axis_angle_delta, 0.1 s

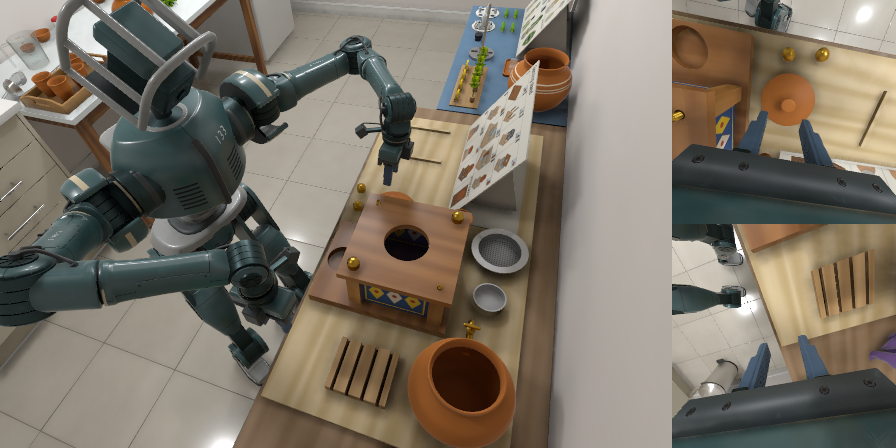R 441 -137 206, 1 1 -100, 96 27 1, 40. L 363 358 164, -6 -5 -100, -29 96 -3, 44. Base. Camera 823 -297 955, -46 43 -78, 76 64 -9

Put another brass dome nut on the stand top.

right position: 0.0 -0.1 0.0; rotation: -1.00 0.02 0.04 0.2
left position: -5.4 1.0 -2.2; rotation: -0.05 0.24 0.97 7.7
base: 0.0 0.0 0.0
